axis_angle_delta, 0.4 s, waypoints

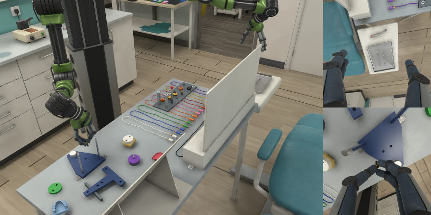R 482 -286 96, 0 1 -100, -16 -99 -1, 0, tips 0 -7 145, 12 9 147, -12 3 144. L 472 757 295, -1 0 -100, -99 -10 1, 126, tips 0 75 145, 12 -74 147, -12 -74 147. Base. Camera 1492 -518 909, -71 44 -55, 55 83 -3

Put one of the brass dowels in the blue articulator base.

right position: 0.9 -2.4 -4.1; rotation: -0.87 -0.15 -0.47 0.8; thumb: 0.0 0.6 -0.2; index: 0.0 -1.1 -0.4; middle: 0.0 -0.1 -0.1
left position: 0.0 0.0 0.0
base: 0.0 0.0 0.0
